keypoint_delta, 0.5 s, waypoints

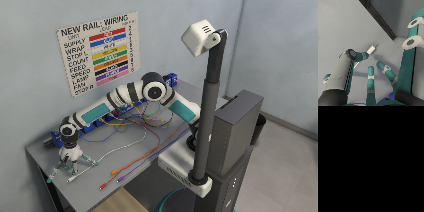R -418 915 776, -12 99 -11, -59 1 81, 30, tips 0 -23 147, 113 -37 129, 14 19 146, -14 18 146, -112 -36 130. Base. Camera 969, 0 57 82, 100 -1 0

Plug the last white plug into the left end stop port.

R498530490498499506506500494t500504500i500499500m498498500r501498500l500500499 B500500500
